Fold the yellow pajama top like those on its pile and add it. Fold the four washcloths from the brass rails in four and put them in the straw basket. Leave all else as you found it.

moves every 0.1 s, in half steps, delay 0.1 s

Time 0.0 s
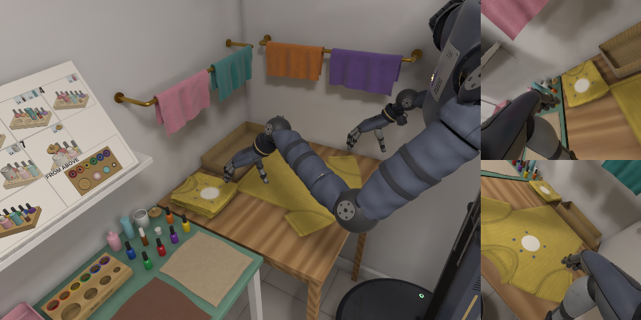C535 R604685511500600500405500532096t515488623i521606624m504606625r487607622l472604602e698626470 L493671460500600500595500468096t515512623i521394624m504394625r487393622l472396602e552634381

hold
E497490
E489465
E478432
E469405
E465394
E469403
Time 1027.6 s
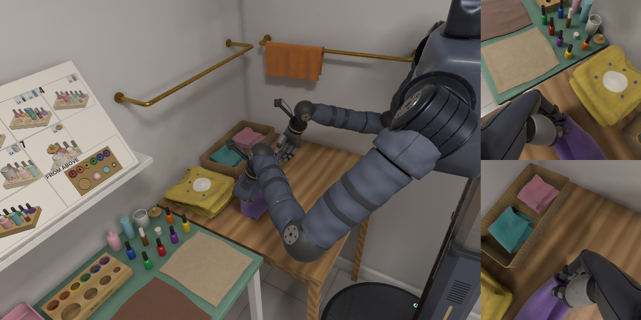C535 R518687513437569465523560576000t516537625i522552626m505551626r488547621l472548609e621659508 L490687469507569572560440553000t514459624i522448626m503453626r487453622l472451609e524644371

R516460483506500513500 L512460485511502510500
R519462481506500513500 L516460483509502511500
R522462479506500513500e528504499 L521462480508502509500
R524464478505500511500e528502499 L523464481510504508500
R526466477505500511500e530502496 L523466481510504508500
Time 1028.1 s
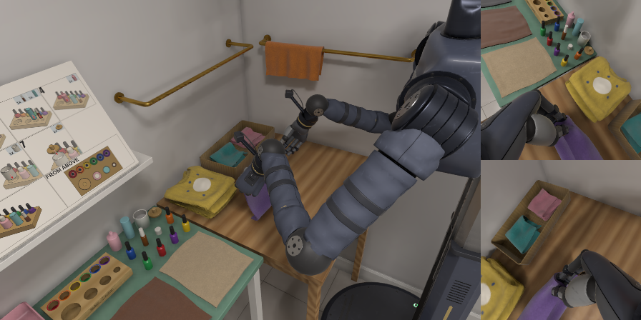C535 R522677510430564468517559579000t516537625i522552626m505551626r488547621l472548609e628660507 L492677466502564577566441547000t514459624i522448626m503453626r487453622l472451609e524643362

R526466477505500511500 L524466478508502509500
R526468477505500509500 L526468477507500507500
R527468479504500507500 L527468479507500507500e504492472
R529470478504500507500 L530470479504500507500
R529472478504500507500 L529472478503500505500
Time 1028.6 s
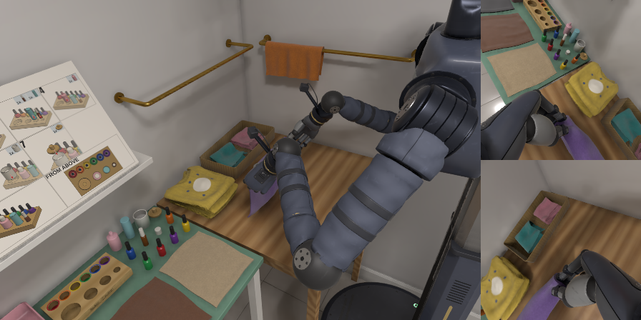C535 R529667503424558471512556582000t516538625i522552626m505550626r488547621l472548609e635661506 L500667460499558582572444541000t514459624i522448626m503453626r487453622l472451609e527642353

R530474477504500507500 L532474476503500505500
R532476476503500505500 L532476476504500507500
R532482476502500503500e524498497 L531482478
R528486480 L530486479
R522492486501500502500 L524490485501502502500
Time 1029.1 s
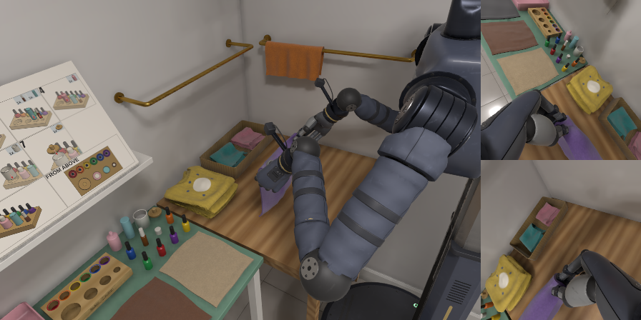C535 R537661498421555473509554584000t516538625i522552626m505550626r488547621l472548609e641661503 L507661454496555583574446540000t514459624i522448626m503453626r487453622l472451609e529641347

R516494488 L517496490
L509498495
hold
R500500500
hold
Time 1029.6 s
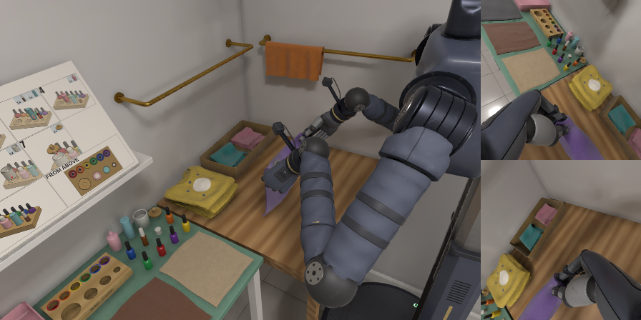C535 R541659495421555473509554584000t516538625i522552626m505550626r488547621l472548609e644661502 L512659451496555584575447539000t514459624i522448626m503453626r487453622l472451609e531641344

hold
hold
hold
hold
R500498500 L500498500
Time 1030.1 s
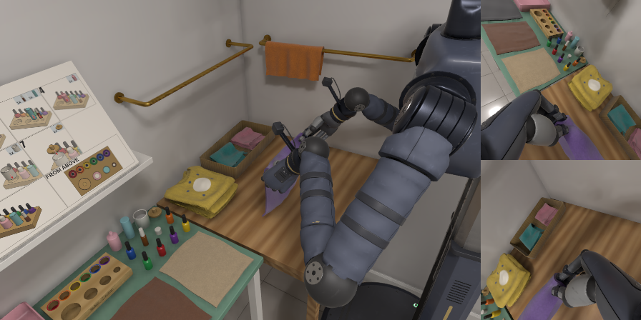C535 R541659495421555473509554584000t516538625i522552626m505550626r488547621l472548609e644661502 L512659451496555584575447539000t514459624i522448626m503453626r487453622l472451609e531641344

R500486500e499484503 L500486500e496480498
R500468500e502466503 L500468500e496464498
R500456500e501456502 L500456500e499454498
R502458499e503456501 L502458499e502456499
R500468500e503466501 L502468499e500466500
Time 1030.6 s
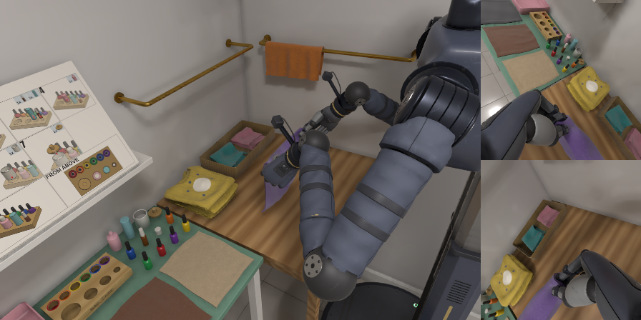C535 R541654495421555473509554584000t516538625i522552626m505550626r488547621l472548609e644655503 L512654451496555584575447539000t514459624i522448626m503453626r487453622l472451609e530635344

Re502484499 L500486500
R500498500
hold
hold
hold
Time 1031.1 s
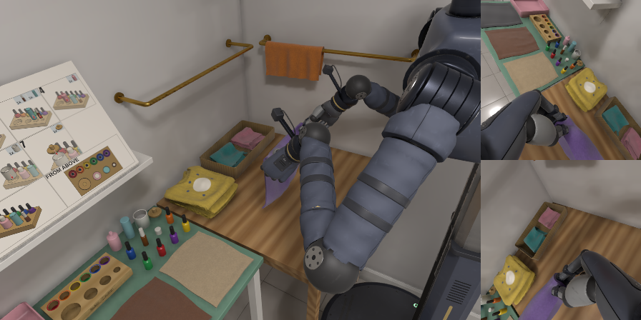C535 R541649495421555473509554584000t516538625i522552626m505550626r488547621l472548609e644651502 L512649451496555584575446539000t514459624i522448626m503453626r487453622l472451609e530630344

hold
hold
hold
hold
hold
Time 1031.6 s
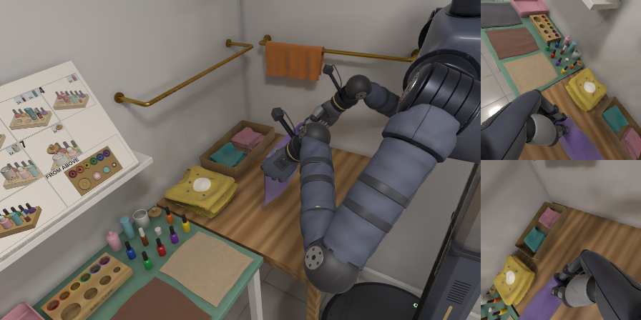C535 R541649494421555473509554584000t516538625i522552626m505550626r488547621l472548609e644651502 L512649451496555584575447539000t514459624i522448626m503453626r487453622l472451609e530630344

hold
hold
hold
Re502508473
Re504514441
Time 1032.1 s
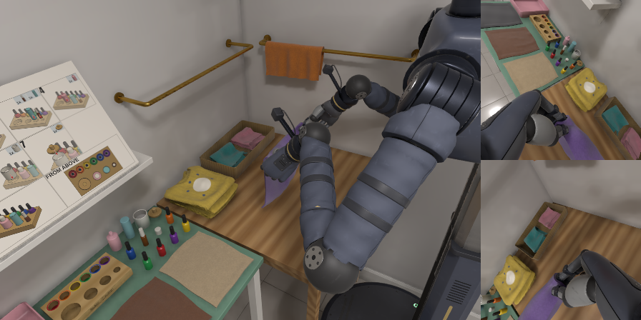C535 R541649495421555473509554584000t516538625i522552626m505550626r488547621l472548609e644651502 L512649451496555584575447539000t514459624i522448626m503453626r487453622l472451609e530630344

Re504516422
Re502514419
Re497510419
R501500502500500500500e497506441
Re499502472
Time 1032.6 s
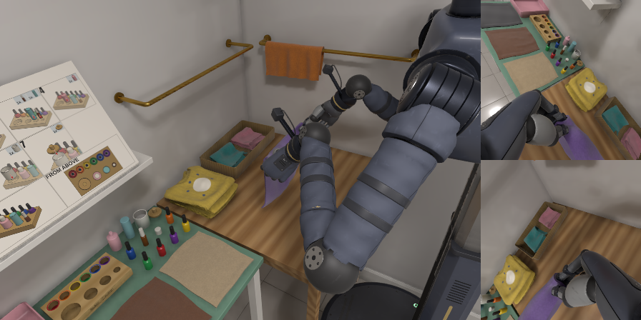C535 R541649494421555473509554584000t516538625i522552626m505550626r488547621l472548609e644654484 L512649451496555584575447539000t514459624i522448626m503453626r487453622l472451609e530630344

hold
hold
hold
hold
hold
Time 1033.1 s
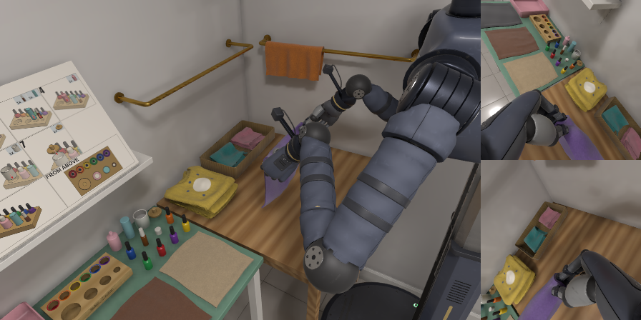C535 R541649495421555473509554584000t516538625i522552626m505550626r488547621l472548609e644654480 L512649451496555584575447539000t514459624i522448626m503453626r487453622l472451609e530630344

R499504498e505498509 L502504499
R502510499e510498517 L502510499
R504516500e515496521 L504516500
R506520499e520496521 L506520499
R506522499e523494514 L507522500
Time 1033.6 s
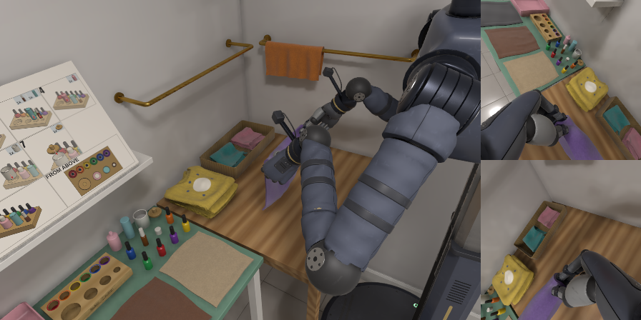C535 R542652494421555473509554584000t516538625i522552626m505550626r488547621l472548609e646654483 L512652451496555584575447539000t514459624i522448626m503453626r487453622l472451609e531631343

R507524500 L506524499499500498500
R506526499 L506526499
R506526499 L506526499
R506526499 L505526497
R504526500 L505526497
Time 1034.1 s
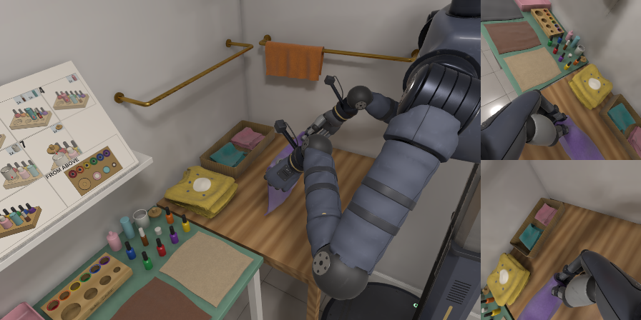C535 R543658494421555473509554584000t516538625i522552626m505550626r488547621l472548609e652653484 L514658451496555583575446539000t514459624i522448626m503453626r487453622l472451609e534632342

R503526498 L505526497
R505524497 L503524498
R505524497e514496503 L502524496
R503522498e512496504 L502522496
R502516499 L503516498
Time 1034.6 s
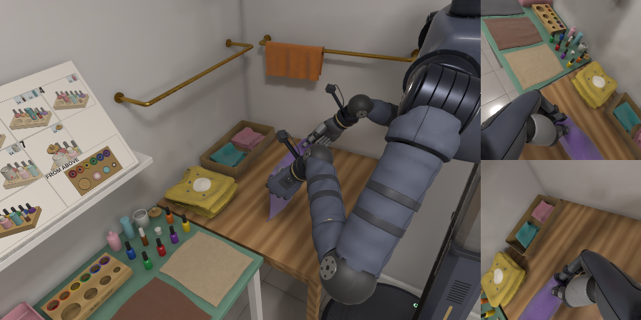C535 R544665493421555473509554584000t516538625i522552626m505550626r488547621l472548609e656652484 L515665450496555583575446539000t514459624i522448626m503453626r487453622l472451609e537633341

R500512500 L500512500
R490512506 L491512508
R477512516 L477514516e491502515
R462518526499500498500 L462518526499498498500e482502525
R453526534498500497500 L450524533498498497500e479504534
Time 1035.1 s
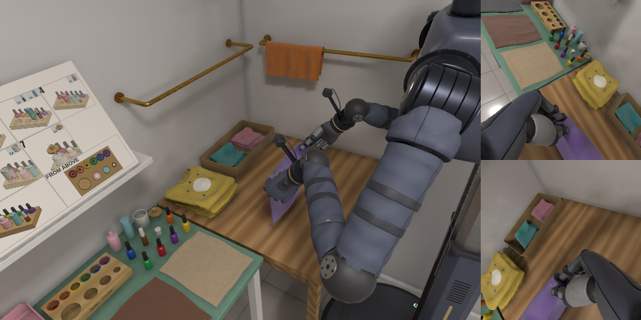C535 R542668495421555473509554584000t516538625i522552626m505550626r488547621l472548609e655652484 L513669451496555583575446539000t514459624i522448626m503453626r487453622l472451609e537634342

R444532539497500495500 L444532539497500495500e477508542
R442534540495500491500 L443536537496500493500e476506545
R448536537494500490500 L448538534494500490500
R453538531493500488500e445500536 L453538531493500488500
R460540527490500487500e449494548 L458540528490500487500
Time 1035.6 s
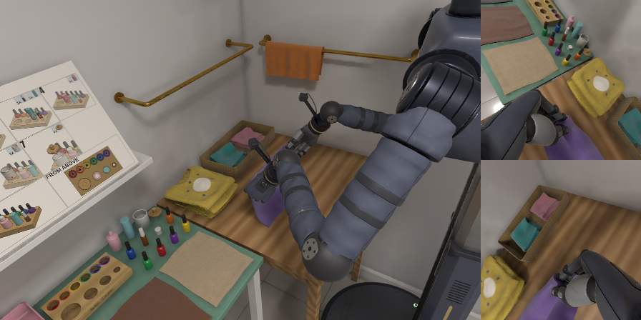C535 R527678505425559470512557581000t516538625i522552626m505550626r488547621l472548609e640654490 L498678461500558581571443542000t514459624i522448626m503453626r487453622l472451609e531635353

R465540526492500486500e450492545 L464538525489500486500
R471536522492500486500 L470534521490500487500
R480528517493500488500 L478528514493500488500
R486518508495500491500 L486520508495500491500
R491512505496500493500 L490512504497500495500
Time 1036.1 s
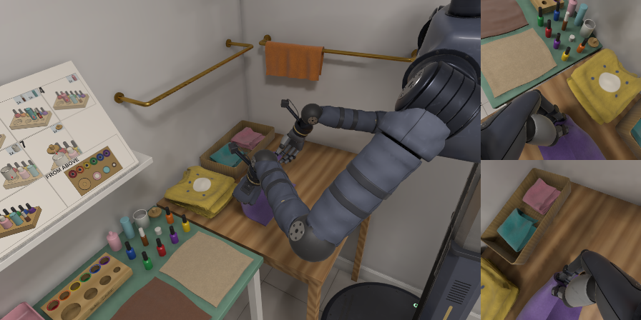C535 R519688511432565466519561577000t516538625i522552626m505551626r488547621l472548609e628653499 L490688467507564576563438546000t514459624i522448626m503453626r487453622l472451609e526636365

L497506502
hold
hold
R500500500
hold
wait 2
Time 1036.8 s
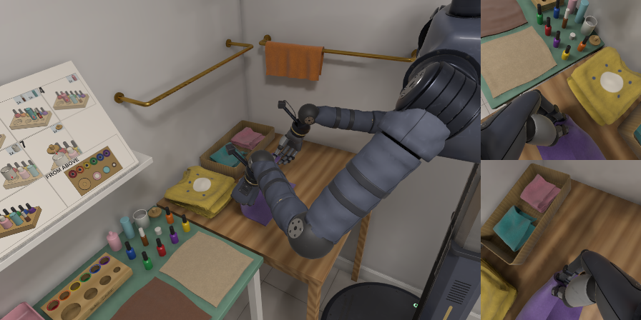C535 R518689511433566465520562576000t516538625i522552626m505551626r488547621l472548609e625652499 L489689467508565576563438547000t514459624i522448626m503453626r487453622l472451609e526636367

hold
R496502505 L498502504497500499500
R493506507498500497500 L493506507496498498500
R488510512499500494500 L488510512495498496500
R486514516498500492500 L488514512494498494500
R488516515496500490500e474490518 L491518512491498494500
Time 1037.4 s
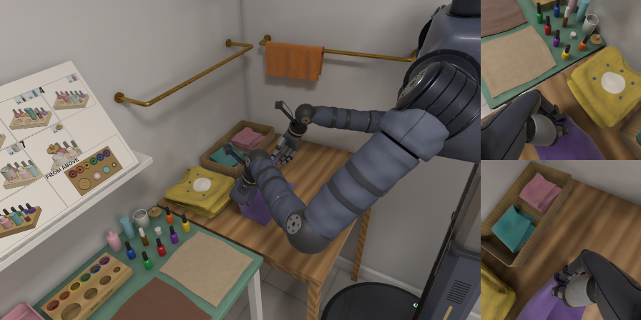C535 R517691513435567464522562576000t516538625i522552626m505551626r488547621l472548609e623652500 L487691469509567574561438549000t514459624i522448626m503453626r487453622l472451609e525636370

R490520511498500489500e477488524 L495520510491496494500
R496524509498498489500e480488524 L498522508491496494500
R500526504495498489500e482490520 L502526503490496492500
R500526504494498487500 L506526501490496492500
R501526502495498489500 L506526499492498491500
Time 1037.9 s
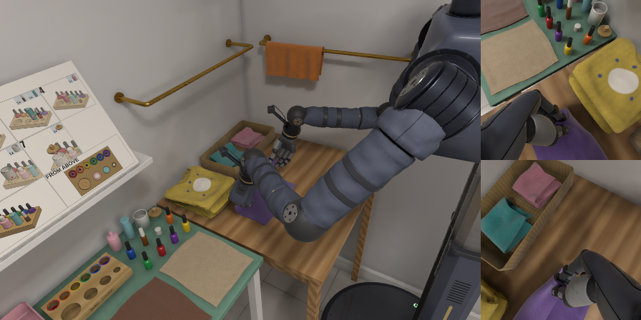C535 R515696515441571462527562574000t516538625i522552626m505551626r488547621l472548609e617649505 L487696471511572569556438555000t514459624i522448626m503453626r487453622l472451609e524636377

R505524497496500490500 L510522494493498493500
R510520494500500493500 L514520492495498496500
R517514490500500496500 L521518489496498498500
R524514485500500496500 L524514485496498498500
R524514485500500496500 L524512485494498499500
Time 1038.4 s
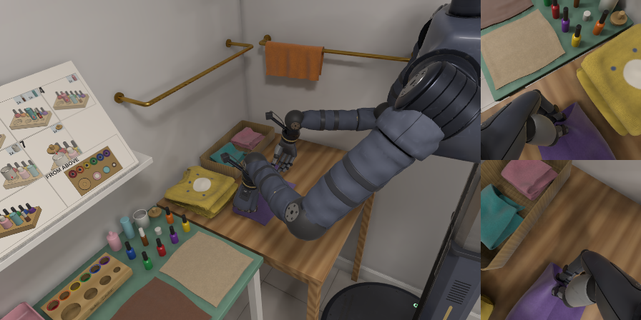C535 R518702514448575460531561573000t516538625i522552626m505551626r488547621l472548609e615649505 L491703469513575565551439560000t514459624i522448626m503453625r487453622l472451609e526637380

R522512486501500494500 L522512486494498499500e502502492
R522510486501500494500 L522512486493500497500
R522512486501500494500 L522510486
R523512484500500496500 L524510485496500498500
R521510485500500496500 L524510485494498499500
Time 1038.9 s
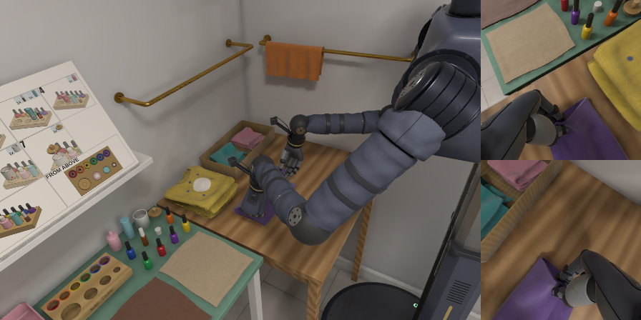C535 R524706510451578460534559573000t516538625i522552626m505551626r488547621l472548609e619650503 L497706465514577562549441563000t514459624i522448626m503453625r487453622l472451609e527638377

R522510486500500496500 L522512486494498499500
R520512487500500496500 L522514486496498498500
R519512488500500496500 L519512488496500498500
R516512488500500496500 L517510490496500498500
R511508491e505500504 L514508492
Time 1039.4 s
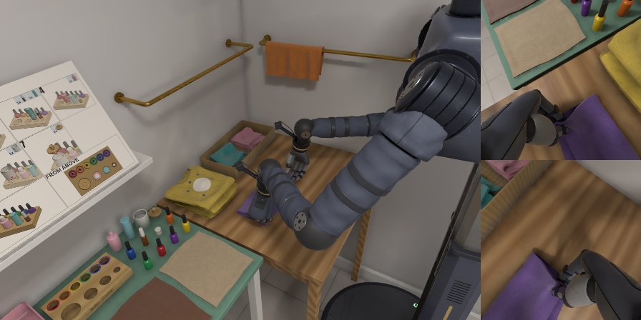C535 R530709506454580460537558573000t515538625i522552626m505551626r488547621l472548609e622651501 L502709461515580558548443566000t514459624i522448626m503453625r487453622l472451609e530640375

R509506495501500497500 L510506494499498498500
L505502497
L502500499
hold
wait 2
R503502498 L503502498
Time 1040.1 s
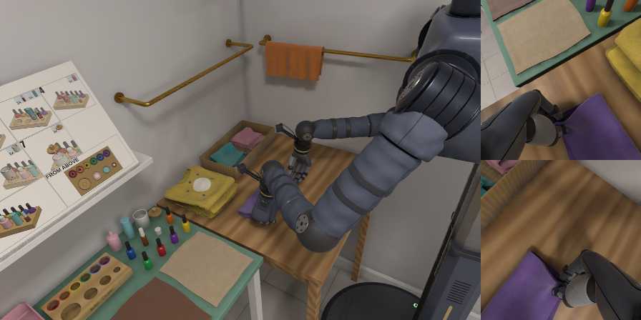C535 R531710505456580460538557573000t515538625i522552626m505551626r488547621l472548609e623652501 L504710460515580558547443567000t514459624i522448626m503453625r487453622l472451609e531641374

R509504495 L507504496
R510504494 L510504494
R509504495 L509504492
R507502496
hold
